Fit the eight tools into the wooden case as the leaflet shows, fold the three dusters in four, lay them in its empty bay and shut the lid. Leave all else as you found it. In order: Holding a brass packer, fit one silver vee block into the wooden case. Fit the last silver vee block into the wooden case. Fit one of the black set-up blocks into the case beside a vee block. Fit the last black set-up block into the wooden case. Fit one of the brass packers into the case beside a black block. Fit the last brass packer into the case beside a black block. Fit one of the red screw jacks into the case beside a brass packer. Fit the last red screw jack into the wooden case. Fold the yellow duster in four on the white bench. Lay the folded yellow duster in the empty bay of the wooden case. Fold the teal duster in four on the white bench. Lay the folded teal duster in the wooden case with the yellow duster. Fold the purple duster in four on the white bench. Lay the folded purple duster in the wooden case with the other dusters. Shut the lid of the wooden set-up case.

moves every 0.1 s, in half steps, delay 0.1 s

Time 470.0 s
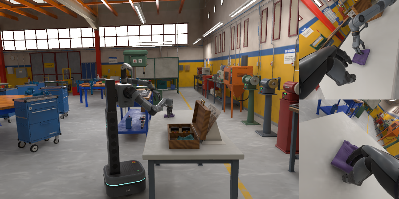C508 R553648911500600498510502599037t517520624i526574625m506573625r487540567e505607815 L522603967513598488428517568034t517478624i526428624m506428624r487460567e414538993

hold
Rt500501500i500499500m500500501
Rt501506499i500497499m500498499r500500499
R498502501t500503500i500498500m500498500r500501500
Rt500504500i500498500m500498500
R501502502t501511498i500494499m500494499r500500498
Rt500502500i500499500m500499500r500499500
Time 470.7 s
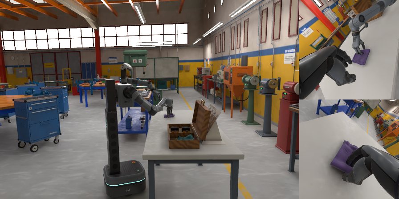C508 R553648912500600498510502599030t517524623i526571624m506571624r487541567e505608815 L522603967513598488428518568034t517478624i526428624m506428624r487460567e414538993

R500502500t500497500
Rt499495501i500500501m500501501r500500501
Rt500503499i500499500m500499500
Rt501511498i500496499m500496499r500500498
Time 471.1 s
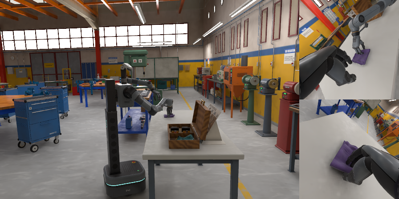C508 R553648912500600498510502599028t517525623i526569625m506569624r487540566e505607815 L522603967513598488428517568034t517478624i526428624m506428624r487460567e414538993

R500502503t500501500i500498500m500499501r500500501
Rt500503500i500498500m500499500r500501500
Rt501511497i499493499m500495499r500501498
Rt502522493i499489497m500490497r500500497
